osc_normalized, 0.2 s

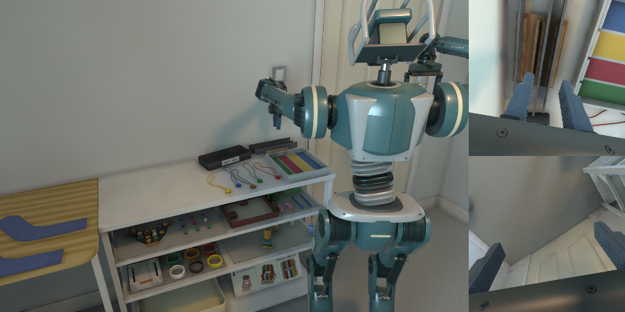R 391 -280 376, 0 0 -100, 0 100 0, 110. L 631 309 148, 6 2 -100, -93 -35 -6, 32. Base. Camera -1077 379 779, 90 9 -42, 7 -100 -4

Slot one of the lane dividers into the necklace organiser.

[0.000, 0.000, 0.000, 0.000, 0.000, 0.000, -1.00, 0.021, 0.027, -0.024, 0.002, -0.012, 0.047, 0.41, 0.000, 0.000, 0.000]
